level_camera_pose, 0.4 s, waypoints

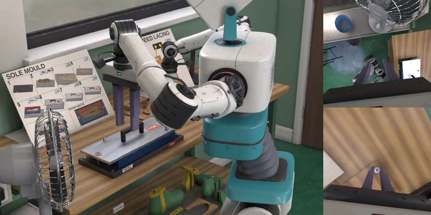R 24 867 2111, 0 100 0, 9 0 -100, 21. L -102 599 1352, 0 100 0, -76 0 65, 45. Base. Camera 887, 0 38 93, 100 1 0
R506717778500600500509500400021 L475650588500600500424500565045 B500500500

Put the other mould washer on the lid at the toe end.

R506713776500600500511500401000
